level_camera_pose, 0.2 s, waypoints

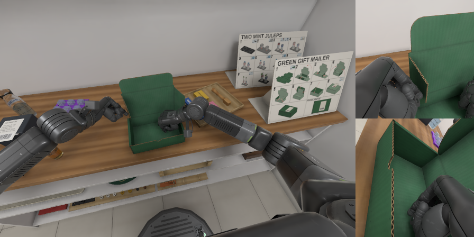R -53 568 402, -13 98 11, -98 -15 16, 0, tips 21 44 80, 17 48 125, 6 43 75, -10 41 66, -22 39 60. L -205 430 385, 57 78 27, 23 17 -96, 0, tips 21 -44 80, 18 -44 123, 6 -44 74, -10 -40 66, -22 -39 60. Base. Head -12 48. Camera 1384, 1 77 64, 100 -1 0
R487642350487598511402485516000t500500500i500500500m500500500r500500500l500500500 L449608346557578527523517404000t500500500i500500500m500500500r500500500l500500500 B500500500 E500500

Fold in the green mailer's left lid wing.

R487644350488599511402486516000t500499501i498509503r500500501 L443608347554583515509512401000t500499500i499496501
